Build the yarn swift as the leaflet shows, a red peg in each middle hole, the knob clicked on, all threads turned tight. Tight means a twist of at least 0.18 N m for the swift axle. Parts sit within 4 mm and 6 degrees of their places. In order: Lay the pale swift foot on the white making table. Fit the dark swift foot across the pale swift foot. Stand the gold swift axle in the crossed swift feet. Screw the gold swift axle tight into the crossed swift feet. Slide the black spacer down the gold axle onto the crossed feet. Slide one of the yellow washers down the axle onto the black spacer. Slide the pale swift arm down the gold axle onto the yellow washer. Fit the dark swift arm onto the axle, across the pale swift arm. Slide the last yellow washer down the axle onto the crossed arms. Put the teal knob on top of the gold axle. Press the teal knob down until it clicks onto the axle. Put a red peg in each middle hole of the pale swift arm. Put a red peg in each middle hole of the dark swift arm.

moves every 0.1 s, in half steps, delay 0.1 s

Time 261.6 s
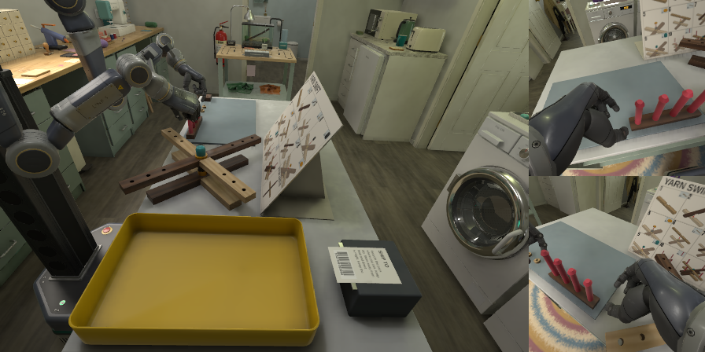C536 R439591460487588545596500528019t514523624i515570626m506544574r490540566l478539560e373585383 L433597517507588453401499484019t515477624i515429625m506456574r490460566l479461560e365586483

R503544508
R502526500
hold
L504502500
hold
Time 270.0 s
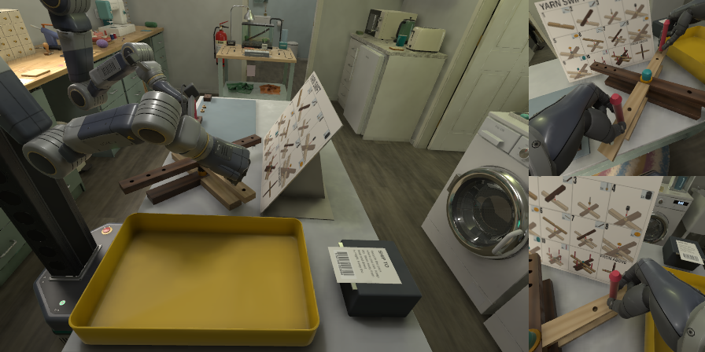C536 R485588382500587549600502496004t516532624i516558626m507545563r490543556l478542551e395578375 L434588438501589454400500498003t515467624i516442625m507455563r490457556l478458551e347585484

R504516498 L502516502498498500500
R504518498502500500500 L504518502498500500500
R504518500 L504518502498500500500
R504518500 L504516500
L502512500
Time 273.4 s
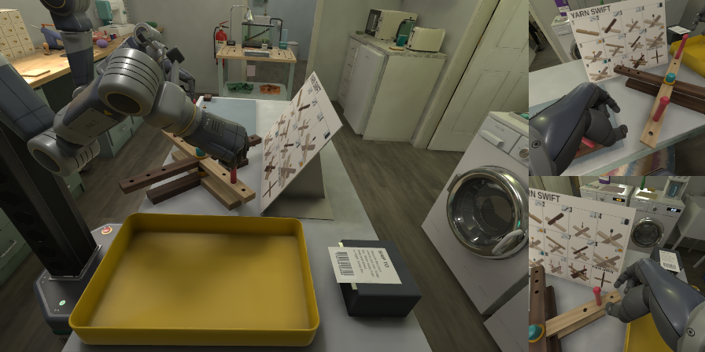C536 R481566375501586551600501496019t515523624i516570625m506544574r490540566l479539560e404572372 L434578466501587451400501499017t515476624i515430626m506457574r490460566l479461560e355586481

R464458587 L508502606500506502500
R461478593500496502500 L508508606500504502500
R459490597502494500500 L508514606498504500500
R457498598502494500500 L508528600498506500500
R459502597500494500500 L507546592
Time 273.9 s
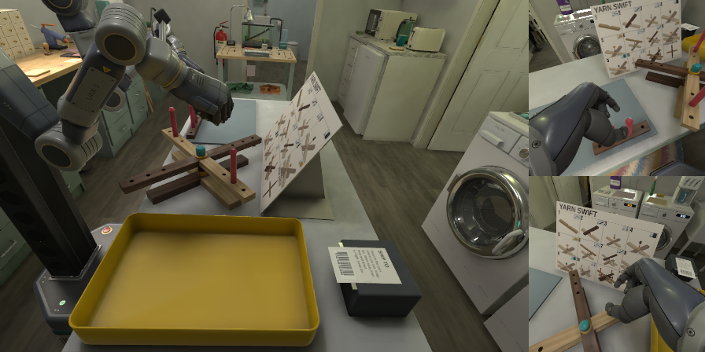C536 R470559401499586551600501500019t515523624i515570625m506544574r490540566l478539560e399576379 L436581494498586450400500505018t515477624i515430626m506457574r490460566l478461560e370585484

R459502597 L506564572500502500500
R457502598500496500500 L505576546
R457502598502494500500 L503572522
R459502597 L503554508502500500500
R459504597500496500500 L504534502
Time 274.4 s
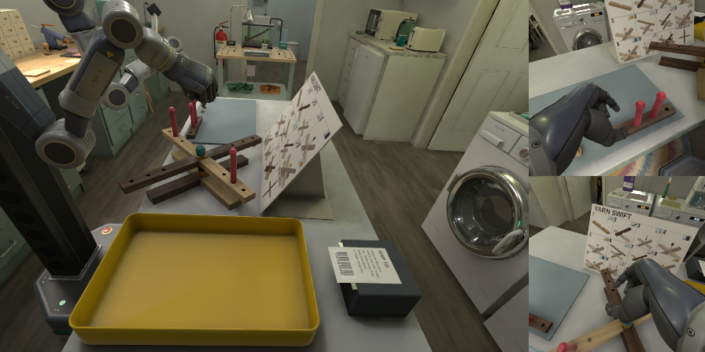C536 R457558428498586551600500504019t515523624i515570625m506544574r490540566l478539560e392579386 L436597506497586450400500506018t515477624i515430626m506457574r490460566l478461560e368585484

R459504597500494500500 L504516500
R459504597
R457506598500496500500
R457514596500494500500
R461528593
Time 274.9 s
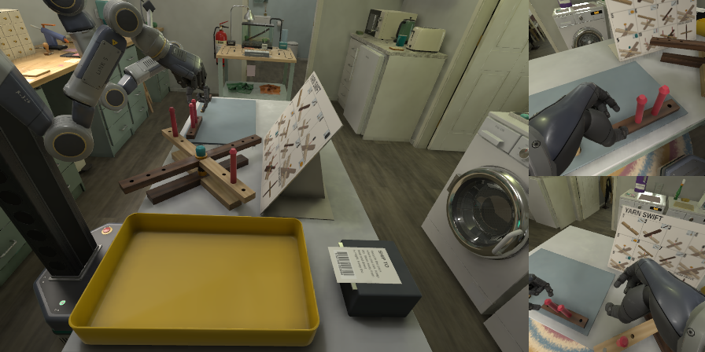C536 R445559454496586550600500509019t515523624i515570625m506544574r490540566l478539560e390578393 L436599506497587450400500506018t515477624i515430626m506457574r490460566l478461560e367586484

R465550583500496500500
R470572570500496500500
R478590551
R488602532 L504504498
R496604515
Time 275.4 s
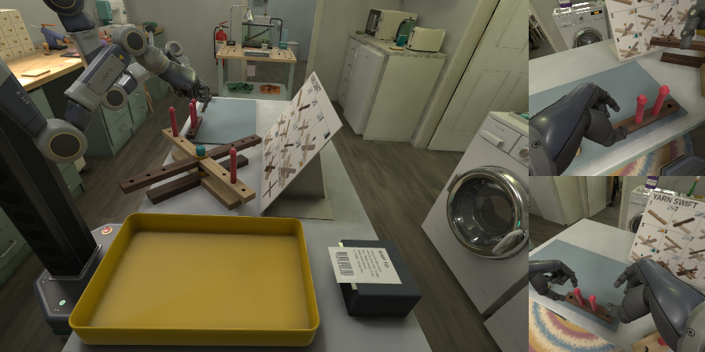C536 R437579471494587550599500511019t515523624i515570625m506544574r490540566l478539560e380582390 L436599506497587450400500506018t515477624i515430626m506457574r490460566l478461560e367586484

R501600506
R502584502
R502562498
R502538498
hold
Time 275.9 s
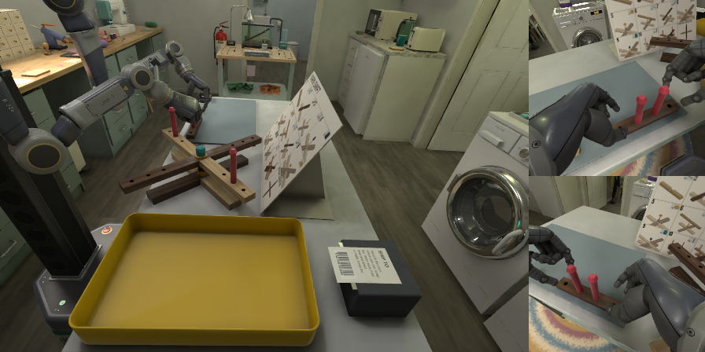C536 R436598472494586550599500511019t515523624i515570625m506544574r490540566l478539560e373585385 L436599506497587450400500506018t515477624i515430626m506457574r490460566l478461560e367586484

hold
R504502500500498500500
hold
hold
R503514512 L500510486
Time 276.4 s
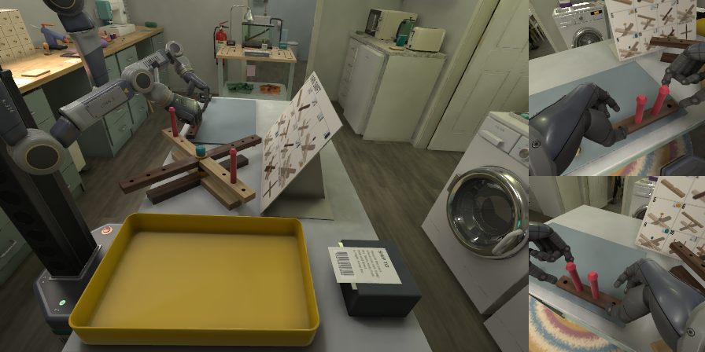C536 R436598472494586550599500512019t515523624i515570625m506544574r490540566l478539560e373585385 L436599506497587450400500506018t515477624i515430626m506457574r490460566l478461560e367586484

R501522524 L499516474
R498526532 L500520466500500502500
R498526536 L502522464
R500522532 L502522468
R501516524500502500500t500504500i500496500 L501518474t500495500i500505500
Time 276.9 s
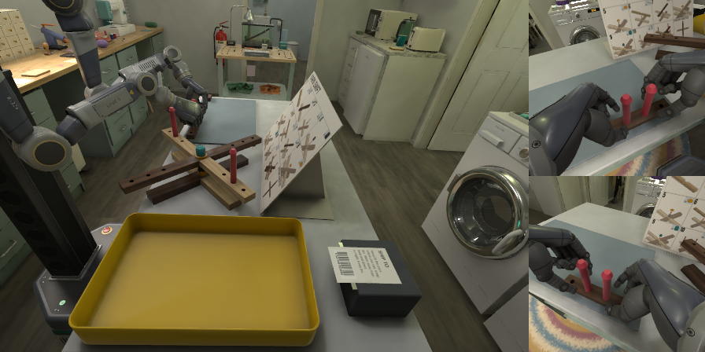C536 R436603481494586550599500512019t515523624i515570625m506544574r490540566l478539560e376584388 L435603497496587450400499506018t515477624i515430626m506457574r490460566l478461560e360586481

R501512512t500505500 L500512486i500506500
R502508504t500505500i500495500 Lt500495500i500506500
Rt500504500i500495500 L504504500t500495500i500506500
Rt500504500i500495500 Li500506500
Rt500504500i500495500 Lt500496500i501507500
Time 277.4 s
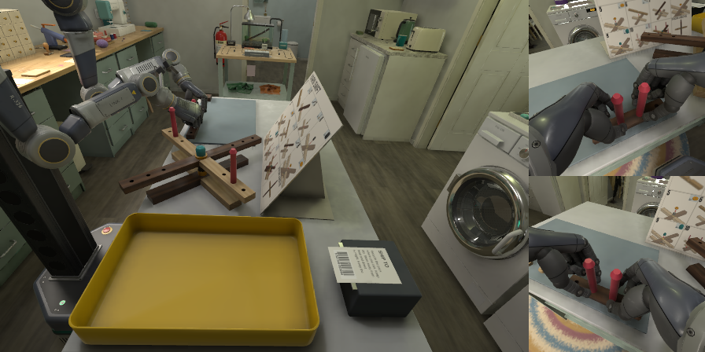C536 R436605482495587550599500511009t516529624i516563625m506544574r490540566l478539560e376584389 L435605496496587450400499506006t515469624i515439626m506457574r490460566l478461560e358586480

Rt499504500i500495500 L502504500t500496500i501507500
Rt499504500i500495500 Lt499499500i500503499
R502502500t499500500i500499500 L502502500t500494498i501507497m500500499r500500499l501500499
R502494500t501504498i501495498m500500499r500500499 L502494500t501489496i502512495m500500497r500500497l501500497
R502484500t502509497i502490496m500500497r500500497l500500497 L502484500t501486495i502514495
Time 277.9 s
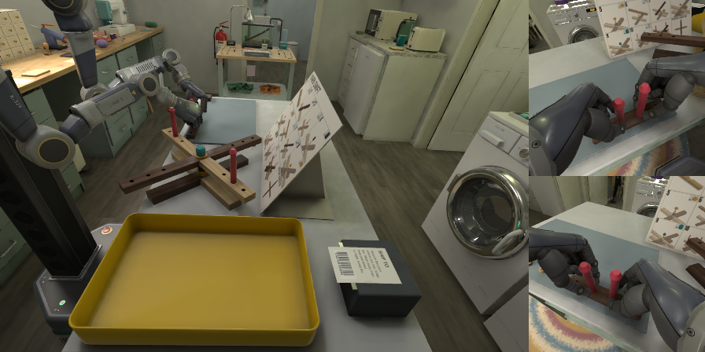C536 R436604482495587550599500511005t515532624i516559626m506544574r490540566l478539560e376584389 L435604496496587450400499506003t515468624i516442626m506456573r490460565l479461559e359586480

R504476500t502513496i502488496l501500497 L504476500m500500497r500500497l501500497
R504474500m500500497r500500497 L504472498m500500497r500500497l501500497
R504470498m500500497r500500497l501501498 L504470500t502488496m500500497r500500497
R502470498m500500497r500500497l501500498 L502470500m500500497r500500497l500500498
R504482500m500500497r500500497l500500498 L502482500
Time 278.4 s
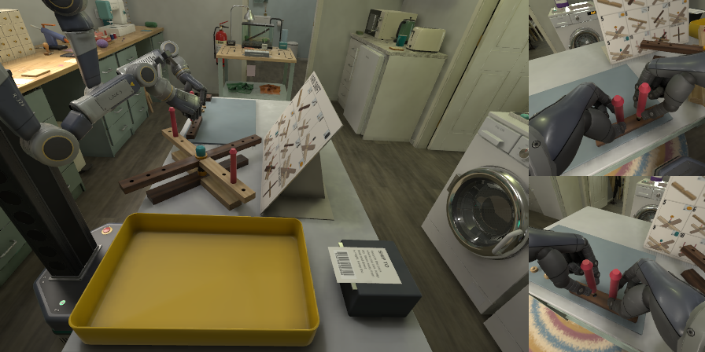C536 R436596482495586550599500511003t516533624i516558625m506544569r490540561l479540555e378583391 L435596496496587450400499506003t515468624i516442626m506456568r490460560l479461554e362586481

R504496500m500500497r500500497l500500498 Lm500500497r500499497l500500498
hold
Rm500500497r500501497l500501498 Li502512496m500500497l500499498
R502504500
Lm500499498r499499499l500499499
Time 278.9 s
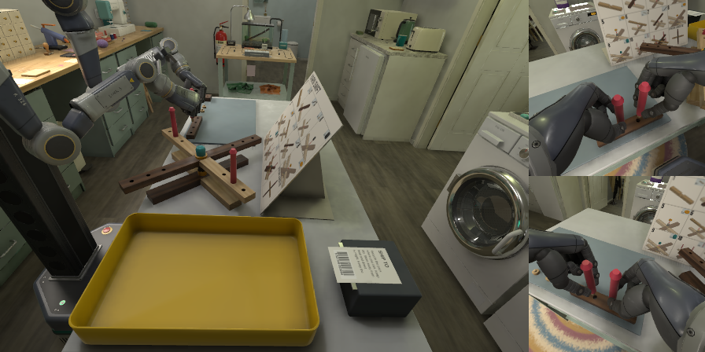C536 R436595482495587550599500511003t516533624i516558625m507544565r491541557l479541552e379583391 L435595496496587450400499506003t516467624i516442626m507456565r491459557l479460552e362586481

Rm500501498r499501499l500501499 L504502498
R500504498
L504504498i502513495m500500499r500499499l500499499
Rr500502499
hold
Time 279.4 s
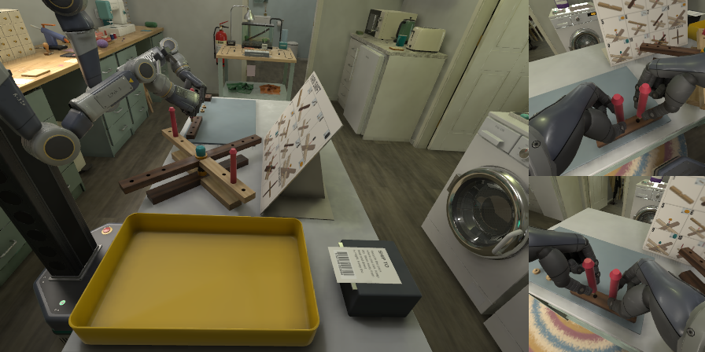C536 R435595482495587550599500511004t516533624i516558625m507545563r490542556l478542551e378583391 L435595495496587450400499506004t516468624i516442625m507455563r490458556l478459551e362586481

hold
R504488500
R504468500
R504444500
R504424498 L504502498
R503410488 L513498488
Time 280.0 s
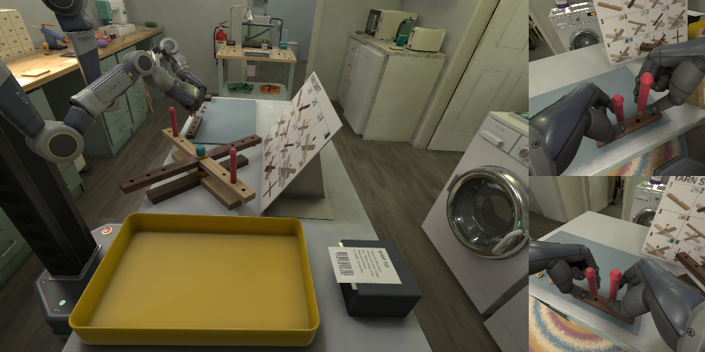C536 R435585482495586550599500511004t516533624i516558625m507545563r490543556l478542551e382581394 L435595495496587450400499506004t516468624i516442625m507455563r490458556l478458551e362586481

R501404476 L525496475
R503412455 L539492459500498500500
R502424435500502500500 L552488444
R500444415500504502500 L560484432500496500500
R499464403500504502500 L568482426
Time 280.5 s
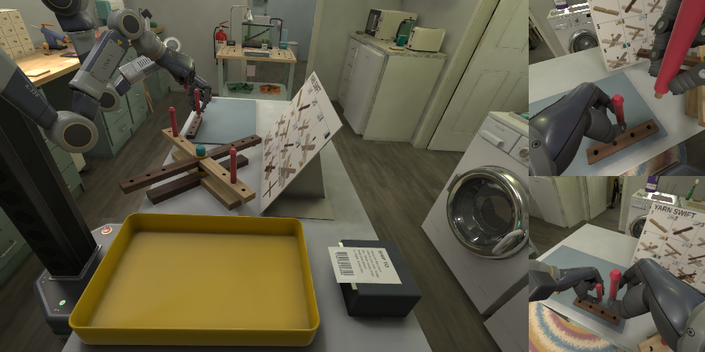C536 R435561471496586550600499510004t516533624i516558625m507545563r490543556l478542551e388578397 L444592485497587450400499505004t516468624i516442625m507455563r490458556l478458551e365586482

R500482395498504500500 L569480423500496500500
R499496393498504500500 L569480423500496500500
R499504393500504502500 L569482423500496500500
R499504393500504502500 L569482423500496498500
R499504393498504500500 L570482425500496498500
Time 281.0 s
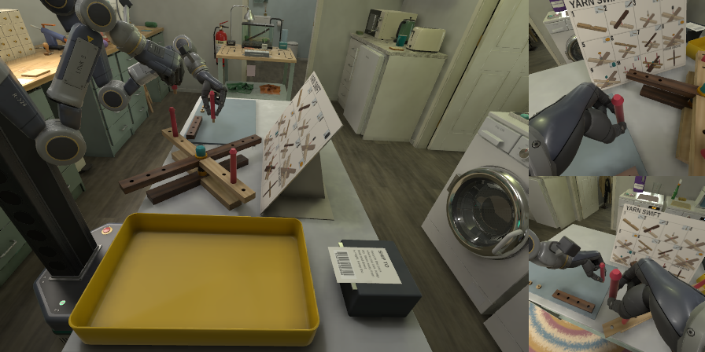C536 R434557442497586551600500505004t516533624i516558625m507545563r490543556l478542551e382582387 L462586464498587450400499502004t516468624i516442625m507455563r490458556l478458551e377584482

R499504393498504500500 L570484425500496500500
R499504393498504500500 L569484423500496500500
R499506393498506500500 L569488423500496500500
R500506395 L566496430500496498500
R500510395500504502500 L557504439500496498500
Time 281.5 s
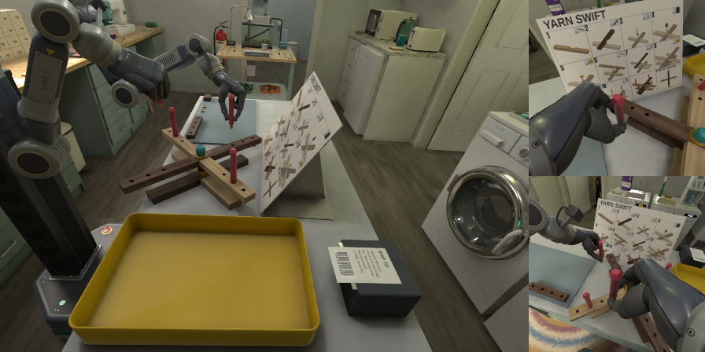C536 R433558413500586550600500500004t516533624i516558625m507545563r490543556l478542551e377584381 L480581443499587450400499499004t516468624i516442625m507455563r490458556l478458551e393577477

R500522399500504502500 L537516459
R501536403498504500500 L522524481
R500556417498504500500 L509520495
R500576436500504500500
R501586460
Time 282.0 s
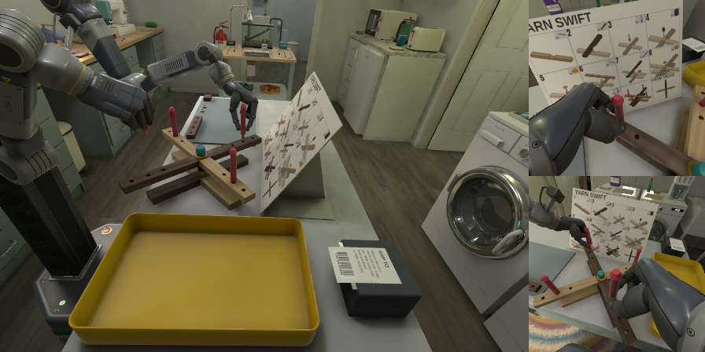C536 R432567388501586550600500497004t516533624i516558625m507545563r490543556l478542551e364586378 L487584436500587450400499498004t516468624i516442625m507455563r490458556l478458551e395576475

R504584479
R503568492
R504548498
R504526502
hold
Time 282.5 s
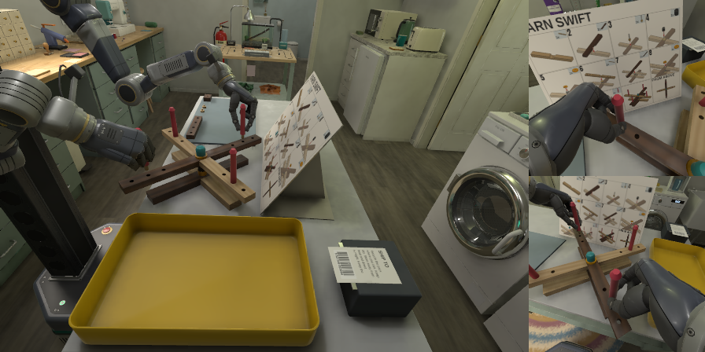C536 R432584383501586550600500497004t516533624i516558625m507545563r490543556l478542551e349585379 L486584436501587450400499498004t516468624i516442625m507455563r490458556l478458551e395576475

hold
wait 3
R504502500 L506504501
hold
hold
hold
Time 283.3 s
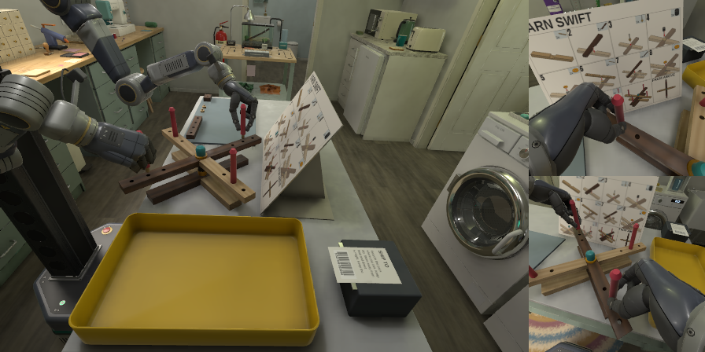C536 R432584383502586550600500496004t516533624i516558625m507545563r490543556l478542551e349585379 L487584436501587450400499498004t516468624i516442625m507455563r490458556l478458551e395576475

R502512500500502500500 L504516502
R500522500 L504524502
R498522502 L504524502498500502500
R502518502 L504518502
L504512502500500500500
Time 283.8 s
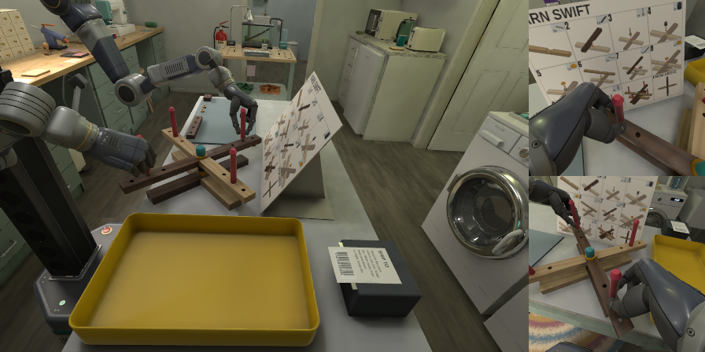C536 R431588384502586550600500495004t516533624i516558625m507545563r490543556l478542551e346585379 L487588436500586449400499497004t516468624i516443625m507455563r490458556l478458551e394577476

hold
hold
hold
hold
R502510500 L504510500
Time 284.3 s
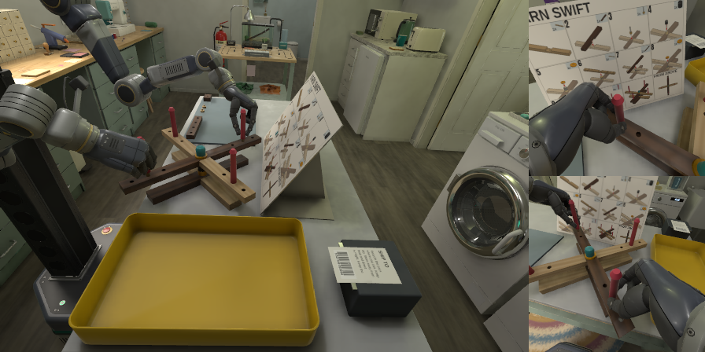C536 R431588384502586550600500495004t516533624i516558625m507545563r490543556l478542551e345585379 L487588436500586450400499497004t516468624i516443625m507455563r490458556l478458551e394577476

R502514500498500500500 L504516500
R504516500 L504518500
R504518500 L504518500
R502520500 L506518499
R502518500 L506518499
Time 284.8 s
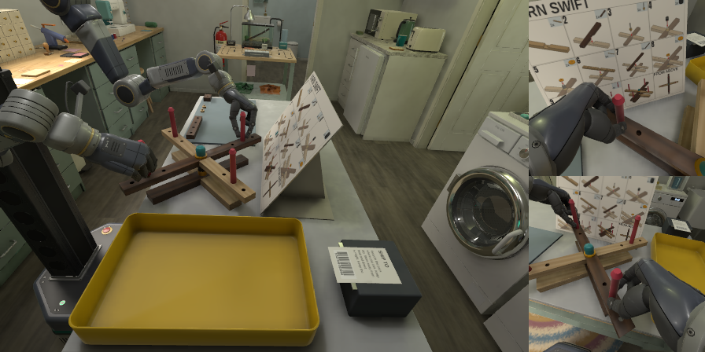C536 R431591383502587550600500496003t516533624i516558625m507545563r490543556l478542551e343584379 L487591436501586449400499498004t516468624i516443625m507455563r490458556l478458551e393577476

R504514500
hold
L504512500
hold
Rt501509497i501492497 Lt500491498i501509497r500499500
R502506500t500503499i500497499 L504510500t500497499i500503499
R502504502t500499500i500501500 L504506500t500501500i500499500r500501500
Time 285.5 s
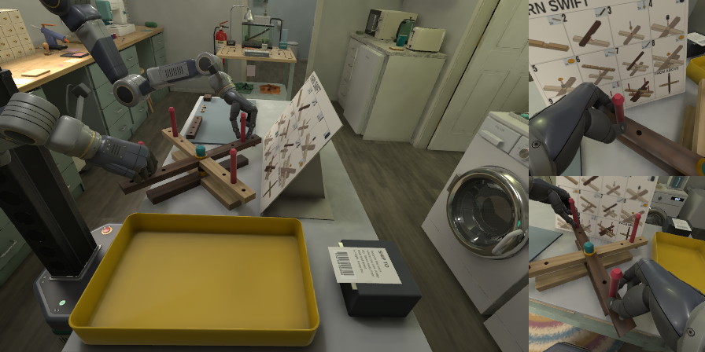C536 R431592383502587550600500496004t517533624i516559625m507545563r490543556l478542551e343584379 L487591436501586449400499497004t516468624i516443625m507455563r490457556l478458551e393577476

Rt500498500i500502500 Lt500502500i500498500r500501500
R504504500t500497500i500503500 Lt500503500i500497500
Rt500496500i500504500 Lt500504500i499496500
R504500498t499490500i499511500m500498503r500498504l500499502 L504502502t500510500i499488500m500501505r500500503l501502502
R502494486t499492500m500499504l501498505 L504494516t499507500m500501504r500501503l500502505
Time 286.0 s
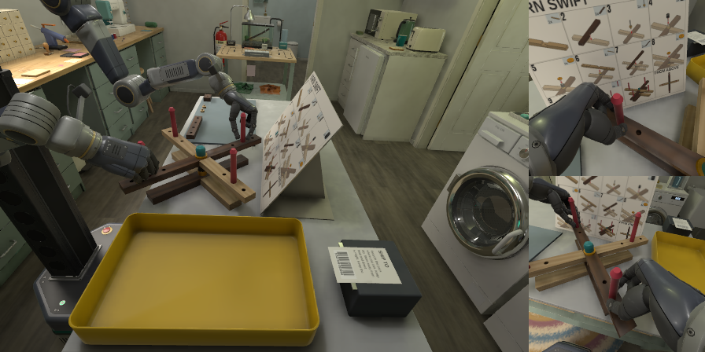C536 R431592383502587550600500496011t516528624i516563625m507545563r490543556l478542551e343584379 L487591436500586450400499498011t516473624i515438625m507455563r490458556l478459551e393577476

R500484470m500499509r500498507l500499504 L504484532m500501507r500501507l500501504
R499474454500502500500m500500506r500500504 L504474548500498500500m500501506l500501506
R497464442498504500500t500497500i500504500m500500506r500500504l500500502 L499464559502496500500t500503500i500497500m500500506
R491450439494514501500t500488500i500512500m500500502 L491450563506486501500t500511500i500489500m500500502r500500502
R481438438492524503500m500500502r500500502l500500502 L483440562510476503500t500512500i500488500m500499502r500500502l501500502
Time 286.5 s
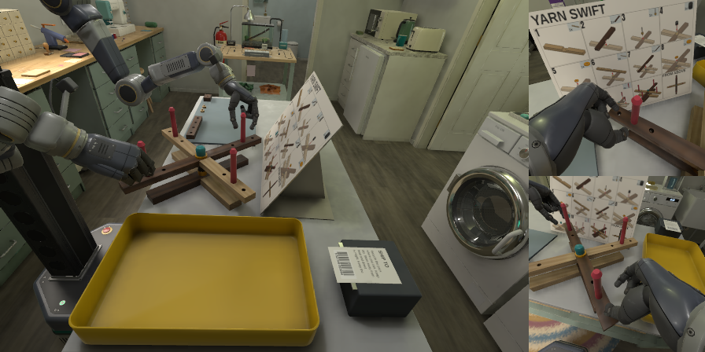C536 R430584372504587549600500493024t515520624i515574625m507543573r490541564l478540557e354586380 L486584447502587451400499495023t515480624i515426625m507457573r490459564l478461558e394577478

R475436443490528503500r500500502 L478438555510472503500
R478442452490528503500l500500501 L478442549510472501500r500500502
R484456464492522503500i500501500r500499501 L484456536510478501500
R491472475494514503500 L493470525506486501500
R499488488l501499501 L499486512504492502500
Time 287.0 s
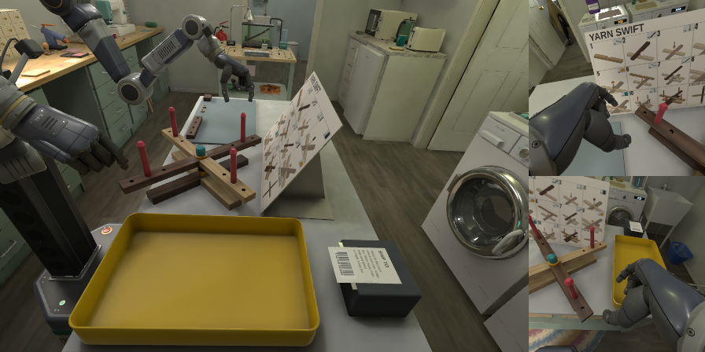C536 R424569359513591539595500470039t515510624i515584625m507543574r490540566l478540558e368586378 L480568460512591460404500472040t515491624i515416625m507456574r490459566l479461560e395576479

R504498496500502500500
hold
hold
hold
hold
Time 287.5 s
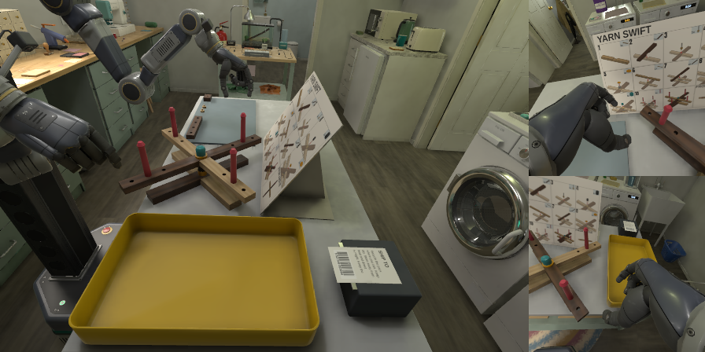C536 R424568358513591539595500468039t515509624i515584625m507543574r490540566l479539559e369586377 L480567462512592462405500470040t515491624i515416625m507456574r490459566l479461560e396576479

hold
hold
hold
hold
hold
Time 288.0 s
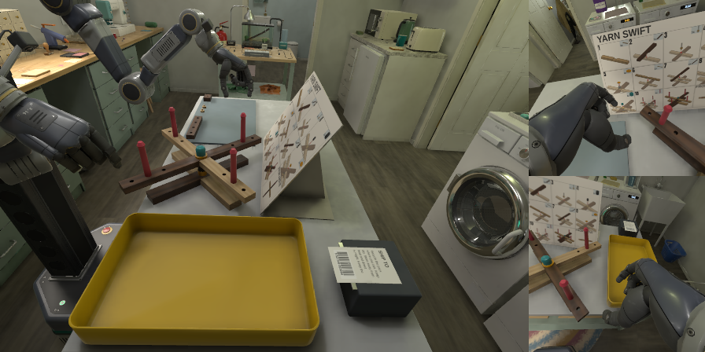C536 R424568358513591539595500468039t515509624i515584625m507543574r490540566l479539559e369586377 L480567462512592462405500470040t515491624i515416625m507456574r490459566l479461560e396576479

done
